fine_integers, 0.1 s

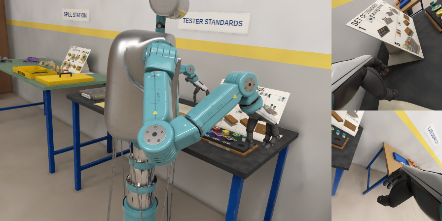R 363 -358 223, 0 0 -100, 98 20 0, 34, tips 15 23 125, 21 71 126, 4 72 125. L 356 585 101, -1 -1 -100, -99 16 0, 56, tips 15 -11 124, 21 -82 125, 4 -82 125. Base. Camera 15 -1093 548, 6 95 -30, 100 -4 8
36297,-35752,22306,19869,24305,47,3370,1498,2262,12476,2120,7108,12577,409,7156,12549,35634,58521,10104,20346,-23798,74,5624,1545,-1104,12412,2139,-8235,12493,443,-8221,12536,0,0,0

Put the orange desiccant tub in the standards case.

36302,-35758,22300,19869,24307,53,3397,1511,2236,12478,2117,7114,12575,413,7183,12546,39290,60745,9255,20927,-23419,-5,5638,1550,-1097,12412,2137,-8255,12493,445,-8228,12532,-6,-21,1
